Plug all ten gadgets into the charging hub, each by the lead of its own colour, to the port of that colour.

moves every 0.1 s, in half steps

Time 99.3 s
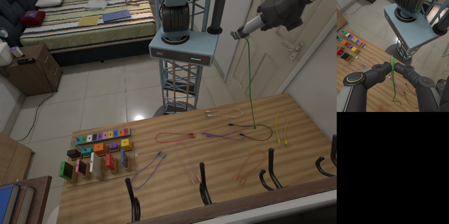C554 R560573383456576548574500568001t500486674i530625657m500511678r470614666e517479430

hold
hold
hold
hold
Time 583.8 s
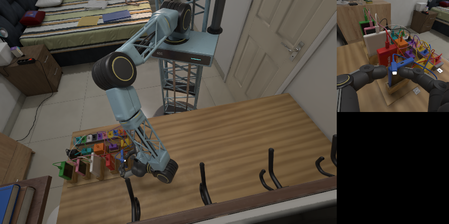C554 R434710324415543531534500594022t500476658i530624657m500521660r470624657e452589358

R491478502491502466500
R491484502490500465500
R492486503489500463500
R492486503489502463500
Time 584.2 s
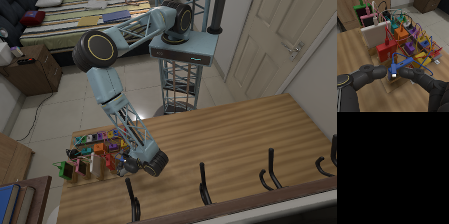C554 R433707325430566527535498594022t500476658i530624657m500521660r470624657e438577368

R491490502490502465500
R492498503490502465500
R491500502490500465500
R492500503490500465500e430490569
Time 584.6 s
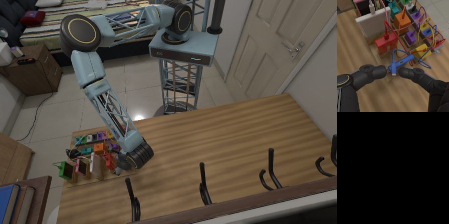C554 R432707325450583523534495594022t500476658i530624657m500521660r470624657e425570380

R492498503489500463500
R492500503489502463500
R491500505489502466500
R492500503489500466500
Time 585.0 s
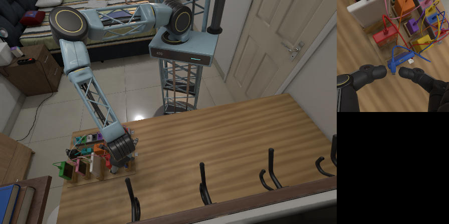C554 R431707325473595516534494594022t500476658i530624657m500521660r470624657e411570395

R492500503489500463500
R491502505489500463500
R490502503490500465500
R492502503490502465500
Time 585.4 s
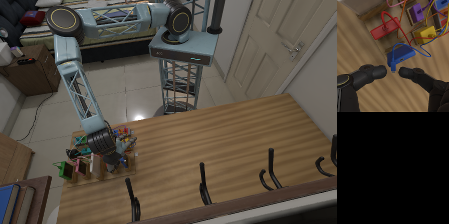C554 R430707326499600509532492594022t500476658i530624657m500521660r470624657e400575410

R492500503489502463500
R491500505489500463500
R491502505490500465500e462572572
R492504503489500466500e469576567
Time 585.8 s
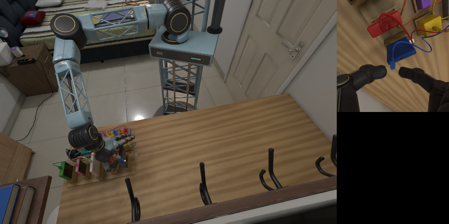C554 R429707326525597502530490595022t500476658i530624657m500521660r470624657e391587425

R492502503489502466500
R494500502490502467500
R496500501494500479500
R498502501
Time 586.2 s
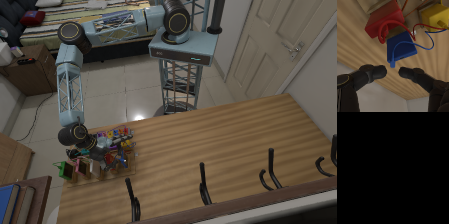C554 R428707326543590497529490595022t500476658i530624657m500521660r470624657e387600435

hold
hold
R502512503500498500500
R505524504499496498500
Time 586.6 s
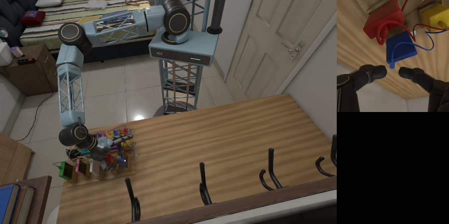C554 R429709327543590497528490596022t500476658i530624657m500521660r470624657e387601435

R506526501499496498500
R502520499
R500516500
R500510500
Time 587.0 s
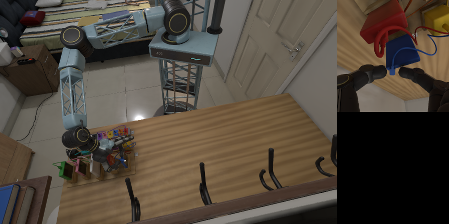C554 R429713327544590497526490596022t500476658i530624657m500521660r470624657e387605434

R500504500
hold
hold
R503502500
hold
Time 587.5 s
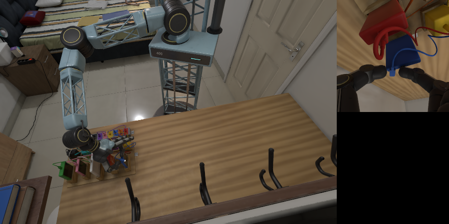C554 R429714327544590497526490596022t500476658i530624657m500521660r470624657e387605434

hold
hold
Rt500505500m500497500
Rt500506500m500496500
Rt500506500m500496500
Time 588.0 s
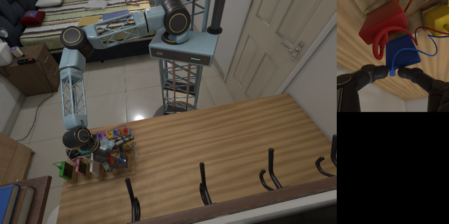C554 R429714327544590497526490596016t500480658i530624657m500519659r470624657e387605434

Rt500504500m500496501
Rt500503500m500496501
Rt500503500m500496501
R502502499t500503500m500495500
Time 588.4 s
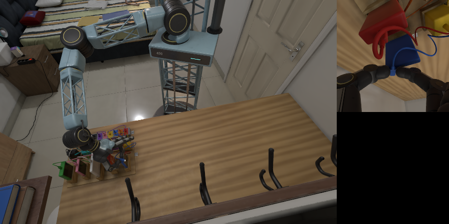C554 R429714327544590497526490596009t500483658i530624657m500515660r470624657e387605434

Rt500499500m500499500
Rt500506495i500497503m500488493r500497503
Rt500513491i500493506m500477485r500493506
Rt500519487m500471479
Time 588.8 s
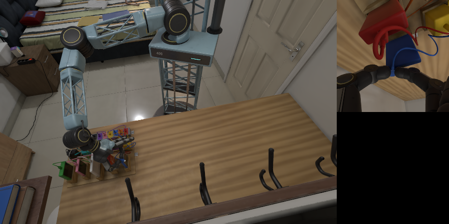C554 R430714327544590497526490596006t500484657i530621661m500513659r470620661e387605434

Rt500516490i500492506m500475483r500492506
Ri500492506m500475484r500492506
Rt500513492i500492506m500480488r500492506
Rt500509494i500492505m500485491r500492505
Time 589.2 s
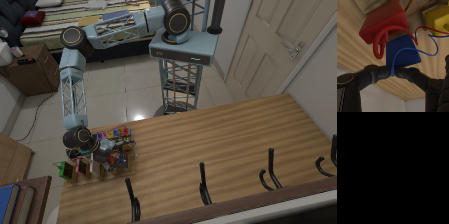C554 R430714327544590497526490596005t500484657i530612667m500513659r470611668e387605434

Rt500510493i500492505m500483490r500492505
Rt500507495i500492505m500488493r500492505
R500496500i500492505r500492505
R500490500i500492504r500493504
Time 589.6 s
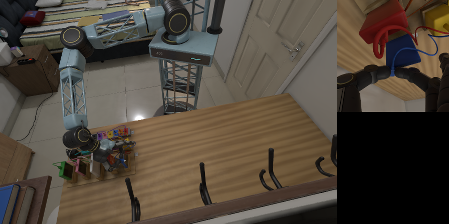C554 R430713327544590497526490596006t500484657i530602673m500513659r470602674e387605434

R501480502502498509500i500495502r500496502
R502472503500494523500t500509495i500497501m500486493
R504470502500492533500t500510495i500497501m500485492r500499500
R505476504503490536500i500496501r500499500
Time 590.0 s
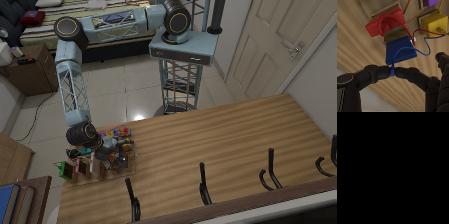C554 R430708327527596499523495597005t500484657i530597675m500513659r470598675e388593431

R505482504503490536500r500498500
R505484504503490536500r500497501
R504484505503490536500i500500501r500496501e527434456
R504486505501490537500t500511494m500483491r500498501e532438453
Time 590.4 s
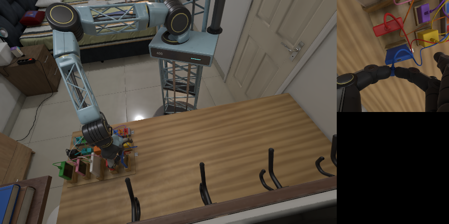C554 R430705328501600501517499599005t500484657i530595676m500513659r470595676e393577421

R504490505501490537500i500499501r500498501
R505488504503490536500m500483490
R505490504501492534500t500513492m500480488
R505492504501492534500t500515490i500501499m500477485
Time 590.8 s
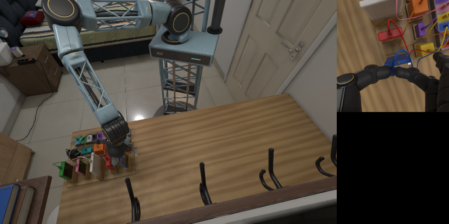C554 R430703329474597500510503600005t500484658i530593677m500513660r470594677e402565410

R505494504503490536500t500517489m500474483r500501500
R505494504502490539500t500519487m500472480
R504496505501492537500m500471479
R504496505503492536500t500521486m500469478
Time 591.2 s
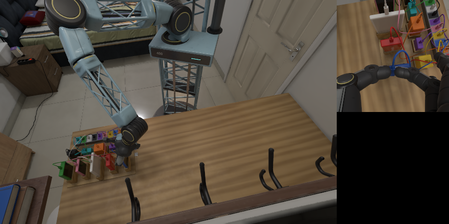C554 R430701330450586498501504600005t500484658i530594676m500513660r470595676e412560398

R504498505503490536500e546504442
R506500505501490537500
R505500506501492537500
R505500506503492536500
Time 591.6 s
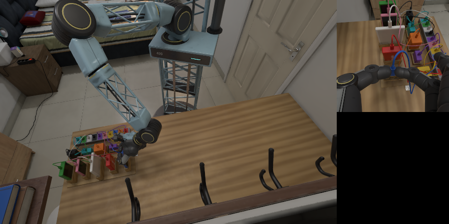C554 R430701331429570493493503600005t500485658i530594676m500513660r470595676e423561385

R504500505503492536500
R504500505501492537500
R505502506502492539500
R505502506502490539500e554546446
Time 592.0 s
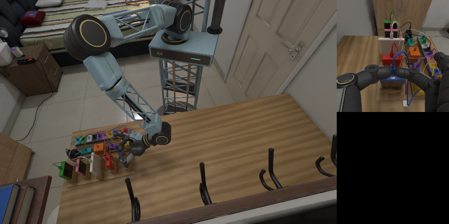C554 R430700332413548488486499599005t500485658i530594676m500513660r470595676e435567373

R502500503502492529500e539538462
R502502503501498514500
Rt500519487i500499500m500470479r500499500
Rt500516489i500496502m500475483r500497501
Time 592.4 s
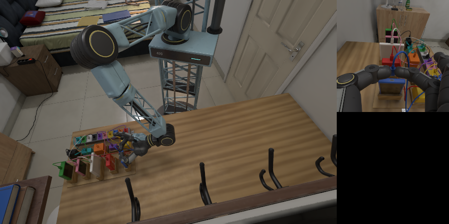C554 R430700332409540486484497599005t500485658i530594676m500513660r470594677e440572368

Rt500513492i500493503m500480488r500494502
R496510501497498500500t500510494i500496502m500484491
R491528502494496499500i500500501r500499500
R492536503i500503499r500502499
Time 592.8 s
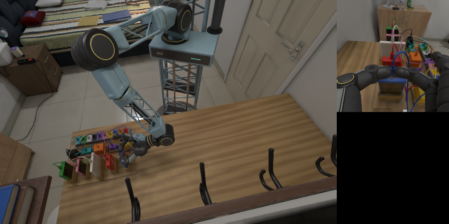C554 R429704332410540484482499598005t500485658i530591678m500513660r470590678e439575368

R496528501497498500500
R500518500i500503498r500503499
R501512502
R500510500
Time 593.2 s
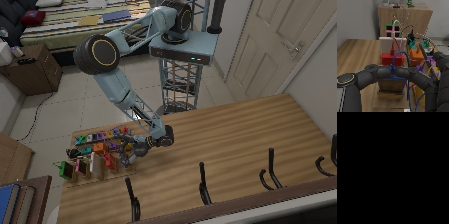C554 R429708332410540483481500598005t500485658i530594677m500513660r470593677e439579367

R500508500
R500506500t500511493m500483490r500501499
Rt500513492m500480488
Rt500515491m500477485
Rt500517489m500474482r500501500
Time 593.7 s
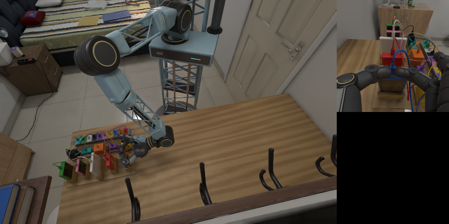C554 R429708332410539483481500598005t500485658i530594676m500513660r470594676e440579367

Rt500518487m500471479
Rt500520486m500469477
R500500500
R500494500
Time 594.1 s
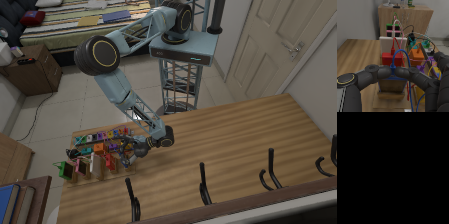C554 R429708332410540483481500598005t500485658i530594676m500513660r470595676e440579367

R498488501
R498484501t500518488i500499501m500473481r500498501
R500480500t500514490i500494502m500477485r500494503
R500482500t500511493i500493503m500482490r500493503
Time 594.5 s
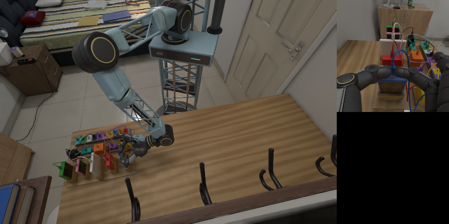C554 R429705332410540483481500598004t500485659i530593677m500513660r470593677e439576367

Rt500510494i500497501m500484491r500497501
Ri500502499r500501499
Ri500504498r500504498
hold
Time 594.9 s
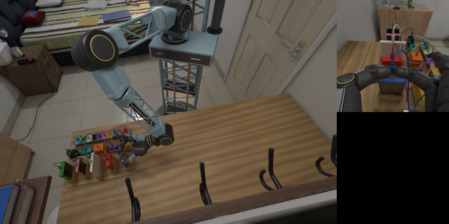C554 R429704332410540483481500598004t500485659i530591677m500513660r470591678e439575368

R500498500496506495500
R500498500491514485500i500502500r500502499
R498498501486522478500
R496498501483524475500t500511493m500483490r500502499e455488537
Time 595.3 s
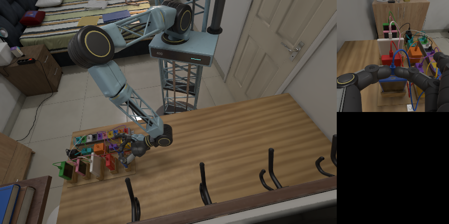C554 R429704333412547489491507599004t500485659i530594677m500513660r470593677e435573371

R497498500483524475500t500513491i500501500m500480487
R498498501484524477500t500515490m500477485
R498498501484524477500t500517488m500474482
R498498501483524475500t500519487m500472480
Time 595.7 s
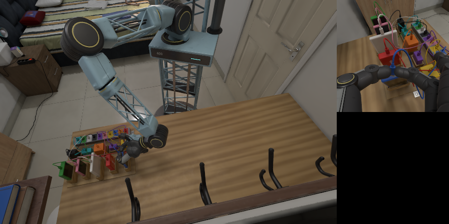C554 R429704333421561498512519597004t500485659i530595676m500513660r470594676e426571379

R496498501483524475500t500520485m500469477
R496498501483524475500e452496550
R497500500483524475500
R497500500483522475500
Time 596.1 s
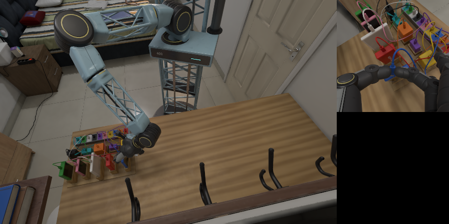C554 R429704333434575503534527590004t500485659i530595676m500513661r470594676e416570389

R498500501484522477500
R497502502484524477500
R497502502483524475500
R497502500483524475500e456514557
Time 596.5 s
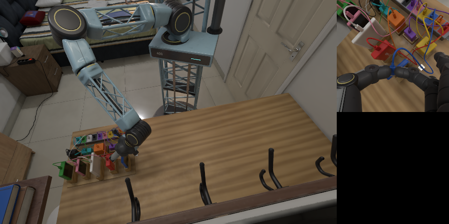C554 R429704333449586504555529578004t500485659i530595676m500513661r470594676e408570399

R498504501483524475500
R497506502483522475500
R497504502482522476500
R497504502482524476500
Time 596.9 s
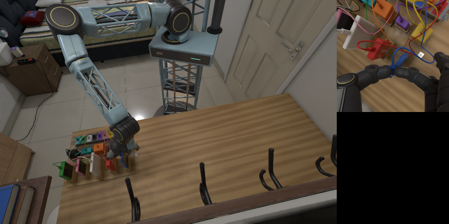C554 R429705333466594500573527563004t500485659i530595676m500513661r470594676e399574412

R498506501483524475500
R497506500483524475500
R496508501484522477500
R497508502484522477500e469536567
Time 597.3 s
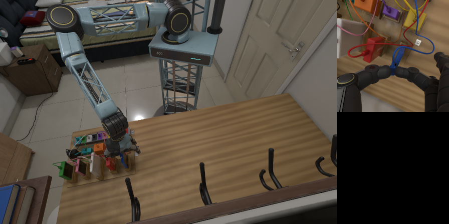C554 R429707333483598493587519546004t500485659i530595676m500513661r470594676e392579424

R497510502483524475500
R497510502482524476500
R496510501482524476500
R498512501483524475500
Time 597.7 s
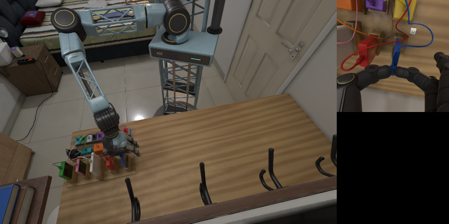C554 R429709333498598483596507527004t500485659i530595676m500513661r470594676e386588438

R498510501487518480500
hold
Rt500519486i500499500m500471478r500500501
Rt500516489i500497501m500475483r500496502
